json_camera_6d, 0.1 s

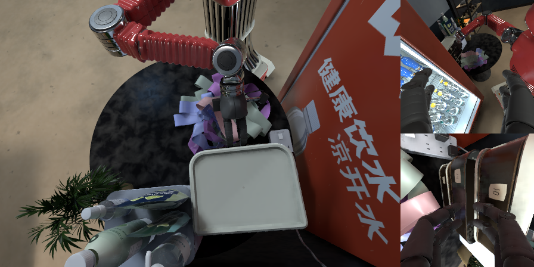R 102 19 596, 14 83 54, -1 55 -84, 21, tips 18 -19 146, 18 19 146, -18 19 146, -18 -19 146. L 423 -633 346, -48 75 45, -44 -66 61, 126, tips 18 74 147, 18 -74 147, -18 -74 147, -18 74 147. Camera 1557, -12 -26 -96
{"right": {"position": [0.102, 0.019, 0.596], "rotation": [0.989, -0.115, -0.089, -0.012, 0.546, -0.837], "gripper": 0.021, "thumb": [0.018, -0.019, 0.146], "index": [0.018, 0.019, 0.146], "middle": [-0.018, 0.019, 0.146], "ring": [-0.018, -0.019, 0.146]}, "left": {"position": [0.423, -0.633, 0.346], "rotation": [-0.755, -0.093, -0.649, -0.443, -0.657, 0.610], "gripper": 0.126, "thumb": [0.018, 0.074, 0.147], "index": [0.018, -0.074, 0.147], "middle": [-0.018, -0.074, 0.147], "ring": [-0.018, 0.074, 0.147]}}

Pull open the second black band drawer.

{"right": {"position": [0.104, 0.025, 0.611], "rotation": [0.989, -0.114, -0.089, -0.014, 0.537, -0.844], "gripper": 0.022, "thumb": [0.018, -0.019, 0.146], "index": [0.018, 0.019, 0.146], "middle": [-0.018, 0.019, 0.146], "ring": [-0.018, -0.019, 0.146]}, "left": {"position": [0.423, -0.633, 0.346], "rotation": [-0.755, -0.094, -0.649, -0.443, -0.656, 0.611], "gripper": 0.126, "thumb": [0.018, 0.074, 0.147], "index": [0.018, -0.074, 0.147], "middle": [-0.018, -0.074, 0.147], "ring": [-0.018, 0.074, 0.147]}}
